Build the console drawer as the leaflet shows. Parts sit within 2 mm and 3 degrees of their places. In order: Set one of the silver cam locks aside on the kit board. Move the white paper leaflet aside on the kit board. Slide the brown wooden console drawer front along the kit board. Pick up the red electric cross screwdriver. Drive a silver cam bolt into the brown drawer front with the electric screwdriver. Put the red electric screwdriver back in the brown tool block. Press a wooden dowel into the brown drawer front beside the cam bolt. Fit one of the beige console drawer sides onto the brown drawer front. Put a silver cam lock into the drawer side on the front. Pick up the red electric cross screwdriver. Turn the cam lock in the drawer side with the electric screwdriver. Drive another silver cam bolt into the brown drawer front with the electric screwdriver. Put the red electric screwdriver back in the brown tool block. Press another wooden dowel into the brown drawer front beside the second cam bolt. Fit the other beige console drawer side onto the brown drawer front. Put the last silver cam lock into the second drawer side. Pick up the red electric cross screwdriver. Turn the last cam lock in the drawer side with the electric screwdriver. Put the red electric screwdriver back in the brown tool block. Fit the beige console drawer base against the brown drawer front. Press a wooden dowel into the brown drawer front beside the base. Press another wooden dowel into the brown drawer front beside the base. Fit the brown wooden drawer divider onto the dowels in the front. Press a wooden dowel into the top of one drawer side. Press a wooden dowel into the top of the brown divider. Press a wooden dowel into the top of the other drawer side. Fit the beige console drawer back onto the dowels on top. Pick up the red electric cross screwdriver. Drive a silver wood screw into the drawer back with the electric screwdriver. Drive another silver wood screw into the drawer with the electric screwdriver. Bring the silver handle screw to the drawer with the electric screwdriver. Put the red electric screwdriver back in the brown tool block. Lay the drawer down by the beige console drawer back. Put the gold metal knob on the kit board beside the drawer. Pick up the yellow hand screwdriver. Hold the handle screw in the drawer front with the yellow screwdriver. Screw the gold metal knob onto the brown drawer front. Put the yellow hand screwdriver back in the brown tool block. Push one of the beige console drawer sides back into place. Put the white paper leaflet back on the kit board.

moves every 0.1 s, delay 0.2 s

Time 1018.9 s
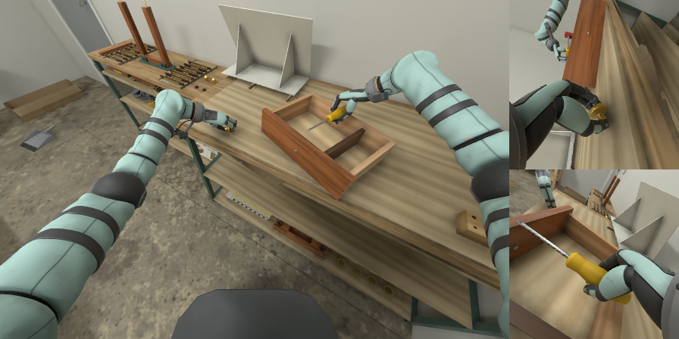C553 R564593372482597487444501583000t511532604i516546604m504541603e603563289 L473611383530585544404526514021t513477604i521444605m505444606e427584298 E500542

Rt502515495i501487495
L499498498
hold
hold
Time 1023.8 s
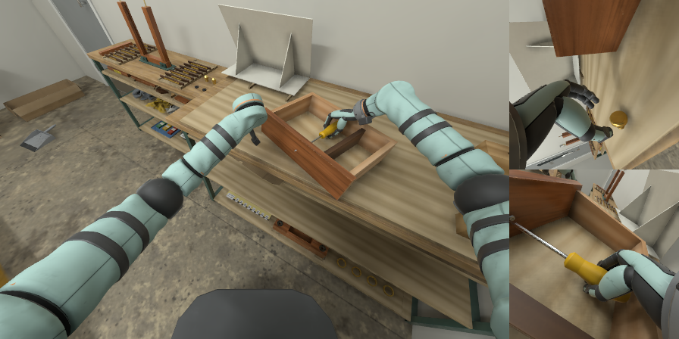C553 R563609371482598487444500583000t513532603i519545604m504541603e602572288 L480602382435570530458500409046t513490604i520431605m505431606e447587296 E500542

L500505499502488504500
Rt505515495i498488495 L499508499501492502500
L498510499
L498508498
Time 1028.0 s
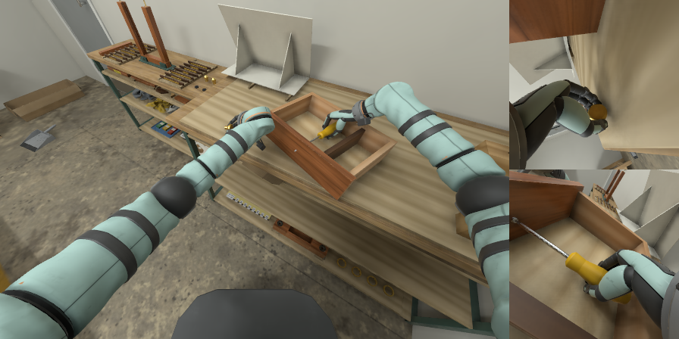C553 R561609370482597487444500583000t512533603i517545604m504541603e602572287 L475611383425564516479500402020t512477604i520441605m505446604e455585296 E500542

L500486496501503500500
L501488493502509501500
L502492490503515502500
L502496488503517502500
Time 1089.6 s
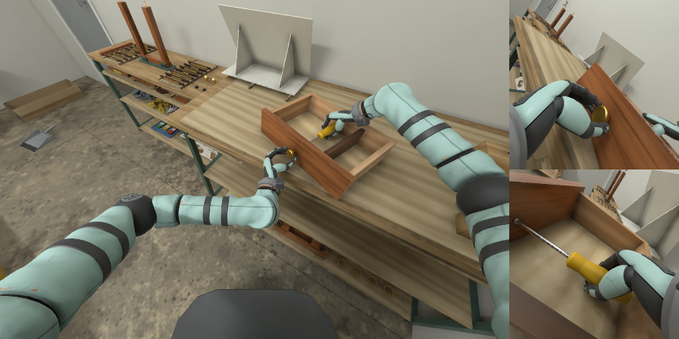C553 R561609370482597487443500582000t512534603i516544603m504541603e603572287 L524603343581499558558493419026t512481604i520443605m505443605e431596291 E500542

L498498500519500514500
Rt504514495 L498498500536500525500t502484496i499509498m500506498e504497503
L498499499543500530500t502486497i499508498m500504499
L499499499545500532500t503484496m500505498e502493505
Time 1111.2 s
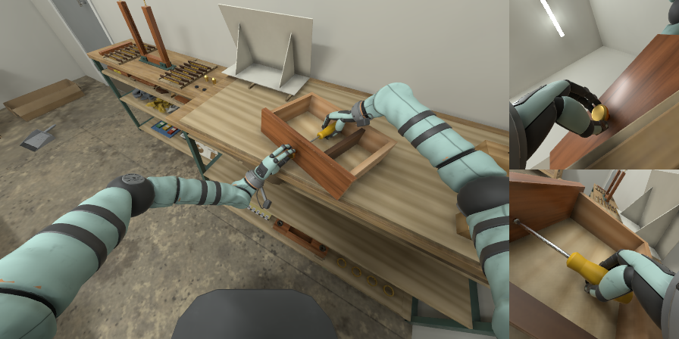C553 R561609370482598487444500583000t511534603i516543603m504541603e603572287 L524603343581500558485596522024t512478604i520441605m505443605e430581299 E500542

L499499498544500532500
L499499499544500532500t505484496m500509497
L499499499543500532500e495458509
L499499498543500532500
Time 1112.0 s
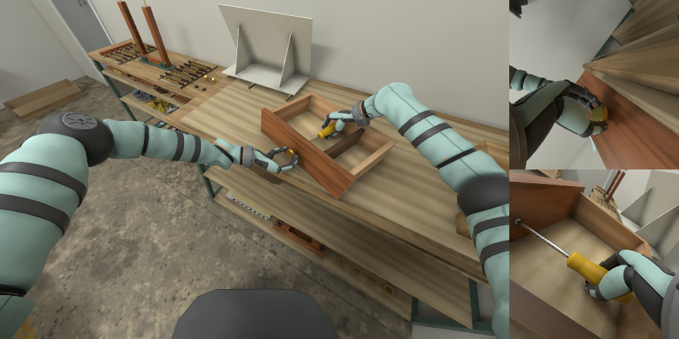C553 R561609370482597487444500583000t511534603i516543603m504541603e603572287 L524603343581500558444474578024t511479604i520442605m504443605e424552306 E500542

Li500498500m500498500
Lt501501500i500498500m500498500
Lt501502500i500497500m500498500
Lt501503500i500497500m500498500
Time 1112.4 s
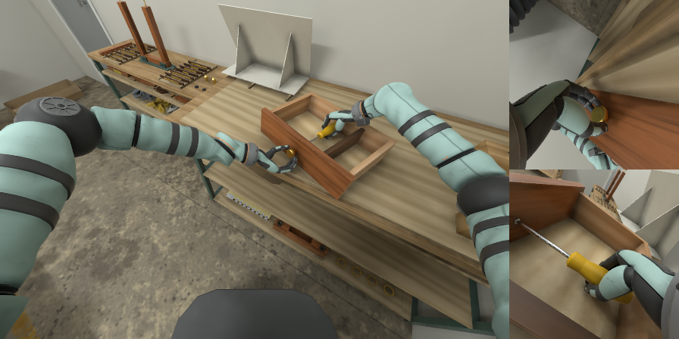C553 R561609370482597487444500583000t511534603i516543603m504541603e603572287 L524603343581500558451448569027t510481604i520441605m504441605e423547305 E500542

Li500499500m500498500
Rt502513496i501491497 L500498498500500500500t500502500m500499500
Lt501501500
L499499499497500498500t501503500i500498500m501498500e505500501
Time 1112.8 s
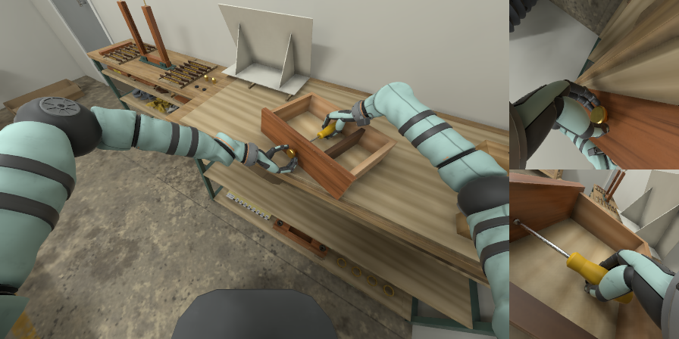C553 R561608370482597487444500583000t511534603i516543603m504541603e603572287 L524603343581501558450448570033t511483604i520438605m504438605e424547305 E500542

L499499498482500487500t502503500i500497500m501497500e506510501
L499498498466500475500
L499498498459500470500
Rt503514495i498490496 L498498498457500469500e508541497
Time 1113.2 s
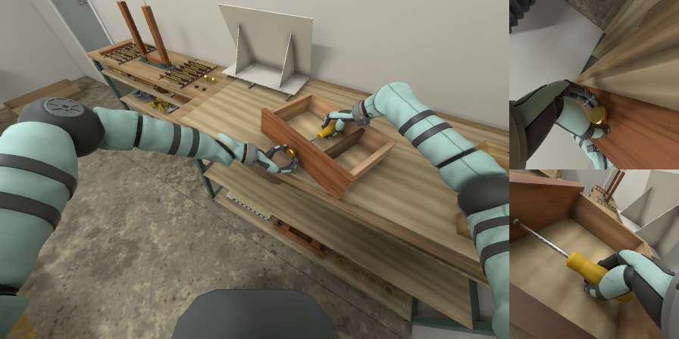C553 R561608370482597487444500583000t511534603i519544604m504541603e603572287 L524603343581501558447461575036t512485604i520436605m505436605e424548305 E500542

R498498498 L499498498457499468500
L499498498457499468500e511543492
L499498498458500468500
L499498498458500468500
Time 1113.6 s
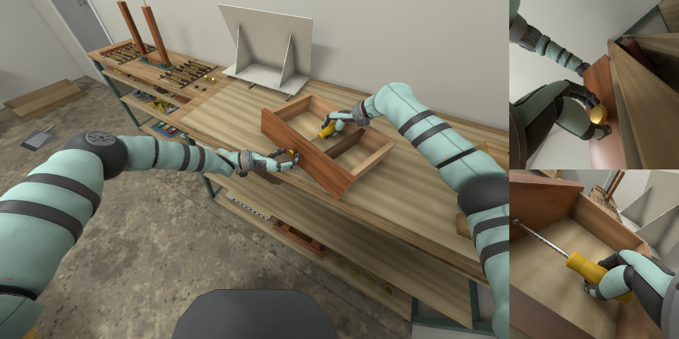C553 R561609370482597487444500583000t511534603i518545604m504541603e603572286 L524603343581501558446538575039t513486604i520435605m505435605e427565304 E500542

L498499499457499469500e510534488
L498499499457499469500
L499498498457499468500
L499498498458499468500e508521490
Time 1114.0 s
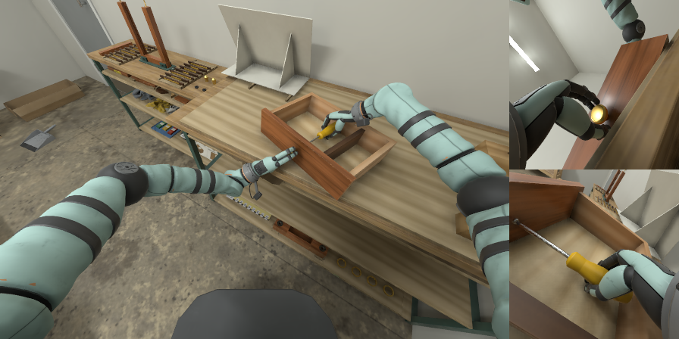C553 R561609370482597487444500583000t511534603i518545604m504541603e603572287 L524603343582501558478593530039t513486604i520435605m505435605e430580300 E500542

L499498498458499469500
Rt504514495 L500498498457500469500
L499498498457500469500e503510494
L499499498458499469500t500496500i500503500m500503500
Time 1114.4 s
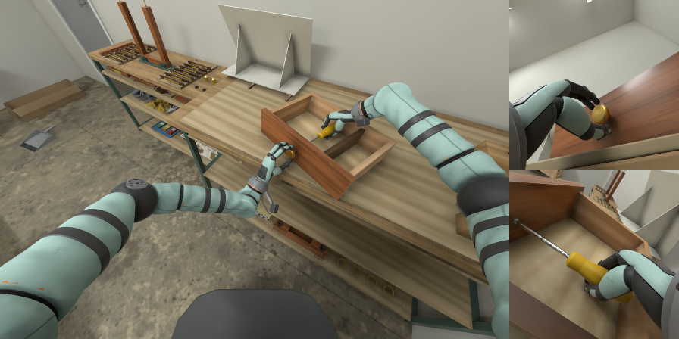C553 R561609370482597487444500583000t511534603i518545604m504541603e603572287 L524603343581500558524591467039t513486604i520435605m505435605e432590295 E500542

L499498499458499469500t500494500i500508500m500508500
L499498499460500471500i500505500m500505500e499501500
L499498498470500478500t500495500i500505500m500505500
L499498498481500487500t500499500i500501500m500501500
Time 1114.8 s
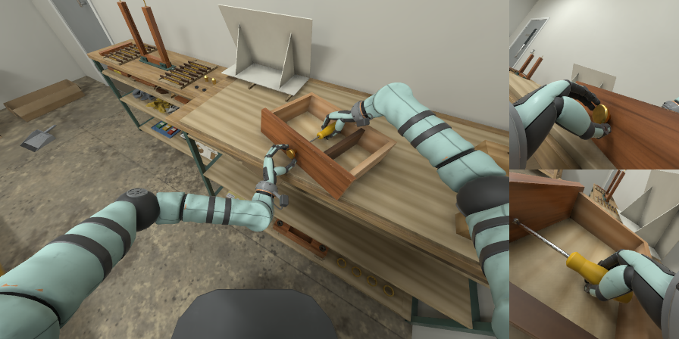C553 R561609370482597487444500583000t511534603i518545604m504541603e603572287 L524603343581499558555533423033t513484604i520438605m505438605e432594293 E500542

L499498499491500494500t501493498i499504499m500503499
Lt502486496i499507498m500506498
Lt502482495i499509498m500507497
hold
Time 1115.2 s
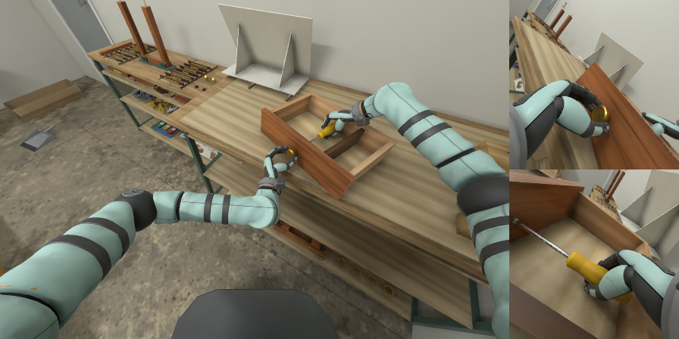C553 R561609370482597487444500583000t511534603i518545604m504541603e603572287 L524603343581500558558493419026t512481604i520442605m505442605e432593293 E500542

L498498499500500500500t501485496m500506498
Rt505514495 Lt501488498i499507499m500504499
L498498499510500507500
L498498499528500520500
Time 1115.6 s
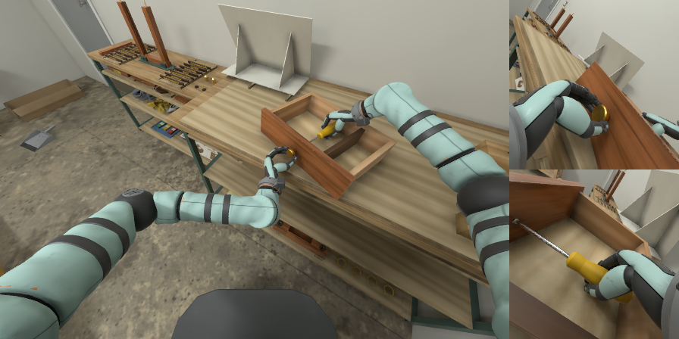C553 R561609370482597487444500583000t512534603i518545604m504541603e603572287 L524603343581500558558493419024t512480604i520442605m505444604e431593293 E500542

L499498499541500529500t502486497m500505499e505496503
L499499499544500531500t502484496i499507498
L499498499544500532500t502482495i499509497m499507498
L499498499544500532500e502490506
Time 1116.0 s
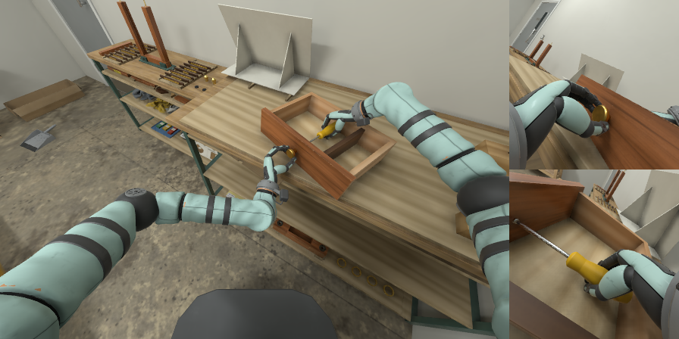C553 R561609370482597487444500583000t512534603i518544604m504541603e603572287 L524603343581500558554537425025t512480604i520442606m506443605e432593293 E500542

L499499499544501532500
L499499499544501532500
L499498498544500531500e499480511
L499499498544500532500
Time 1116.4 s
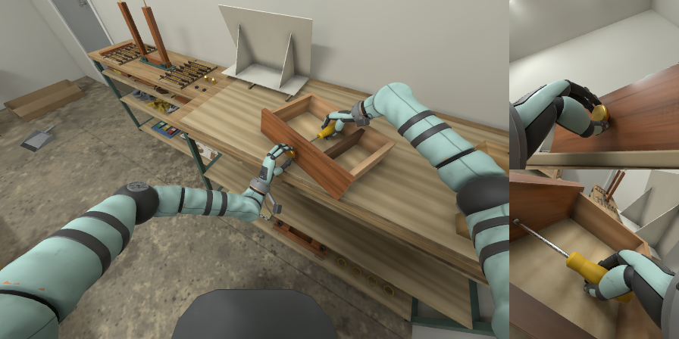C553 R561609370482597487444500583000t512534603i518544604m504541603e603572287 L524603343581500558520594472024t513479604i520442605m505444605e432589295 E500542

L499499499544501532500
L499498498544501532500
L499499498544500532500i498512497m500509496e495463513
L499499499544500532500
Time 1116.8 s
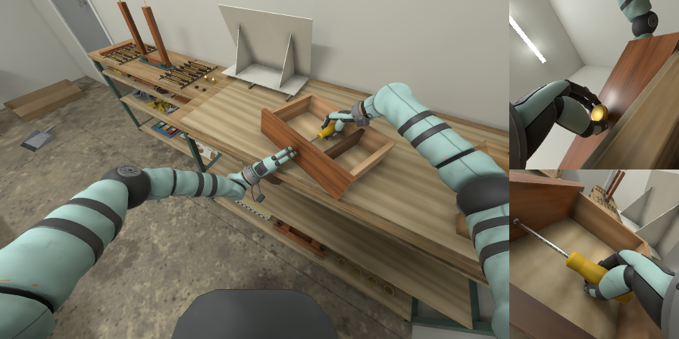C553 R561609370482597487444500583000t512534603i518544604m504541603e603572287 L524603343581500558473589538024t512478604i520441605m504442605e430579300 E500542

Ri499489495 L499499499544500533500
L499499498543500532500t505485496m501509497
L499499499543500532500e498458504
L499499499544500533500
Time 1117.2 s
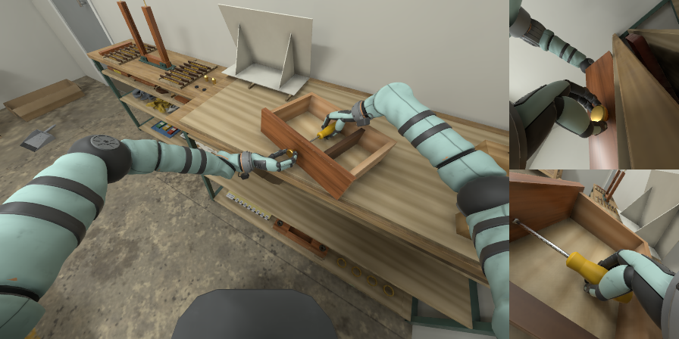C553 R561609370482597487444500583000t512534603i518544604m504541603e603572287 L524603343581500558443525579024t510478604i520441605m504442605e426562305 E500542

L498499499533500525500t503492498i499505499m500504499
L498499499515500512500t500499500i500499500m499500500
Lt500501500m499499500
Rt505514494 Lt500501500i500498500m500498500
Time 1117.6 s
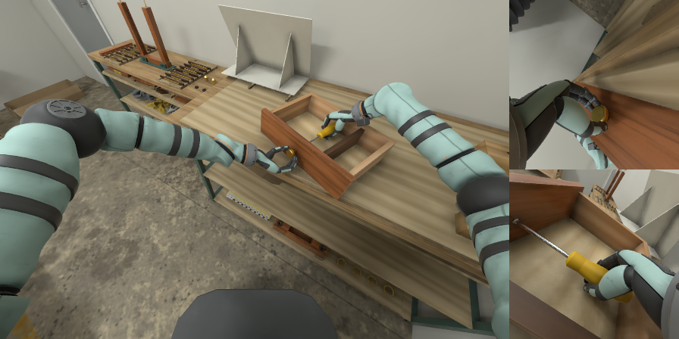C553 R561609370482597487444500583000t513534603i519543603m504541603e602572287 L524603344581500558449452571024t510479604i520442605m505443605e424547306 E500542

Lt501501500i500498500m500498500
Lt501502500i500497500m500498500
Lt501502500i500498500
hold
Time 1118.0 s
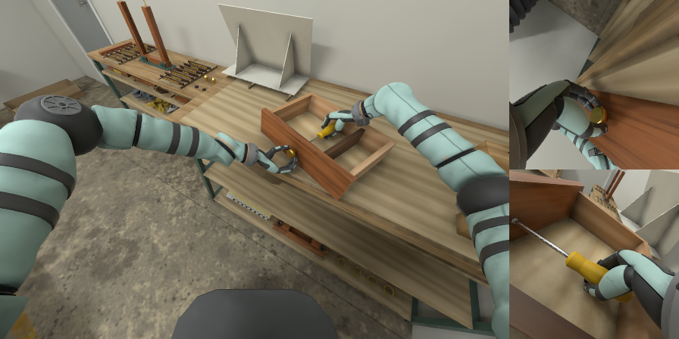C553 R561609370482597487444501583000t513535603i519543603m504541603e603572286 L524603343581501558451448570029t509481604i520440605m504439605e424546305 E500542

Lt501502500m501499500
Lt502501500
L499498498491500493500t502503500i500497500m501497500
L499499498473500480500
L499499498461500472500e508531500
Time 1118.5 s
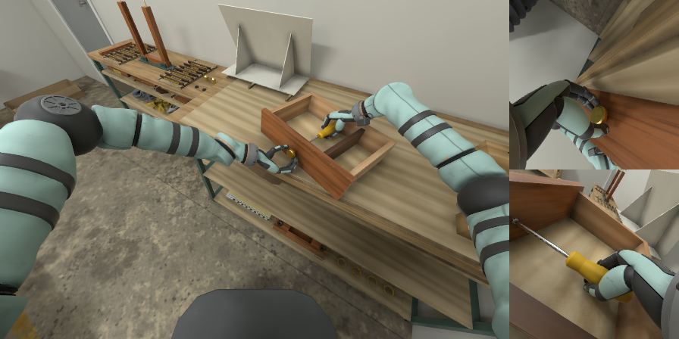C553 R561609370482597487444500583000t513535602i519543603m504541603e603572287 L524603343581501558450448570033t511483604i520438605m505438605e424546305 E500542

L499498499458500469500m500499500
L499498498457500468500
L498499498457500468500e510543494
L498499498457499469500
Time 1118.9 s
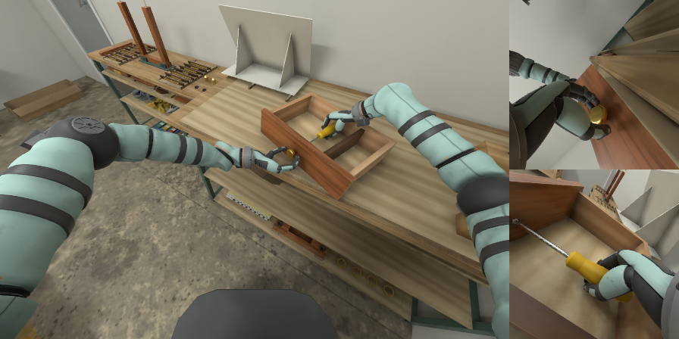C553 R561609370482597487444500583000t513535602i519543603m504541603e603572287 L524603343581501558443518580038t512486604i520435605m505435605e427563304 E500542

L499498498457499469500
L498498498457499468500e511536488
L498498498457499468500
L499498498458499468500
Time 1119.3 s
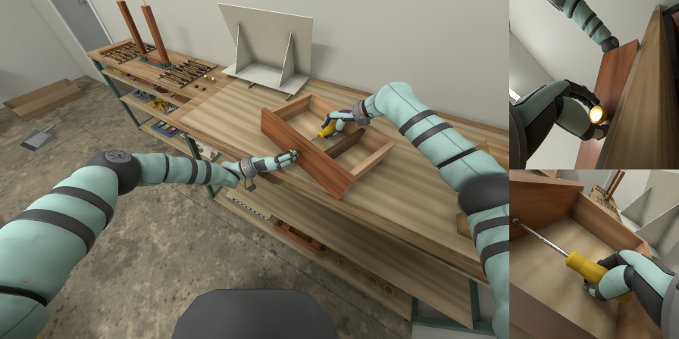C553 R561608370482597487444500583000t513535602i519543603m504541603e603572286 L524603343582501558462577551038t512486604i520435605m505435605e429574302 E500542

L499499498458499468500e509524488
L499499498457500469500
L499499498457500469500
L499498498458499469500e504512493
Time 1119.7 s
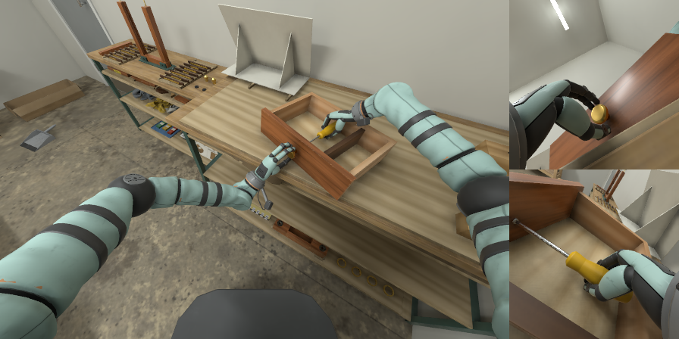C553 R561609370482597487444500583000t513535602i519543603m504541603e603572287 L524603343582500558513598482038t512486604i520435605m505435605e432588296 E500542

Rt506513495i497490496 L498498498458499469500
L499498498458500469500t501495500i500505500m500505500
L499498498458500470500i500510500e500502499
L499498498464500474500i500505500m500505500
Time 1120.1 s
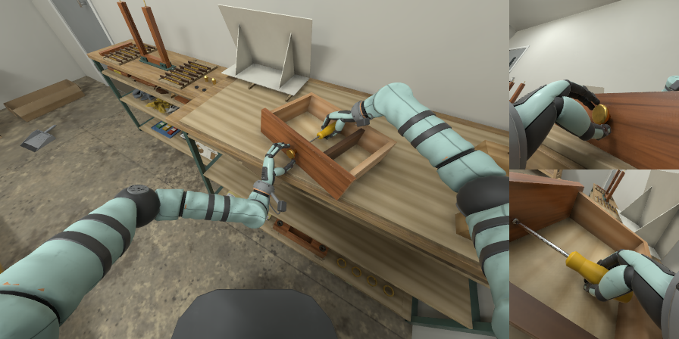C553 R561609370482597487444500583000t513535603i518544603m504541603e602572287 L524603343581500558550551430038t512486604i520435605m505435605e432593293 E500542

L499498499475499483500t500496500i500505500m500505500
L499499499486500491500t500501500i500500499m500505500
L499499499495500496500t500494499i500504499m500502499
Lt501487497i499507498m500504498
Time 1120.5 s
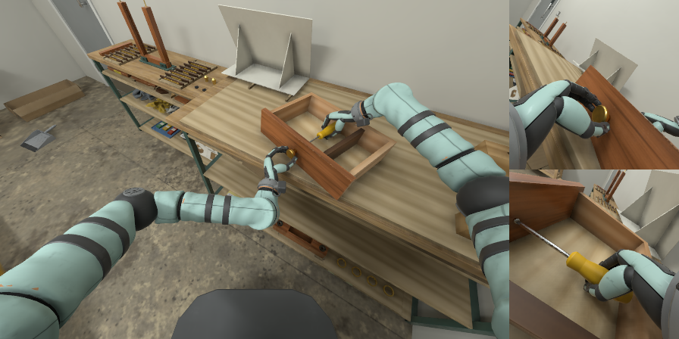C553 R561609370482597487444500583000t513534603i517544604m504541603e602572287 L524603343581500558558499419028t513482604i520441606m505441605e432593293 E500542

L499498499t502484496i499509498m500504497
Lt502488498i499507499m500503499
L498498499510500507500t502488498i499508499m500504499
L498498499528500520500e504497503
